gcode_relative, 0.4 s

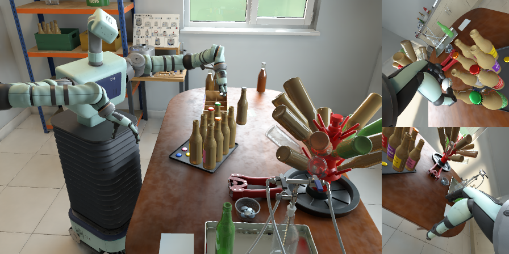R 470 -243 278, 0 0 -100, 94 34 1, 81, tips 13 -10 103, 18 89 104, 3 90 105. L 592 290 290, 9 10 -99, -71 71 1, 16, tips 14 -19 91, 14 -58 91, 6 -38 53. Base. Camera 1241 -952 899, -49 72 -49, 83 56 0

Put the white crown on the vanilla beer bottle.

T1 G91 G1 X-0.2 Y-0.3 Z0.0
T2 G91 G1 X39.5 Y-42.1 Z-8.7 A0.1 B-0.3 C4.1 S1.2
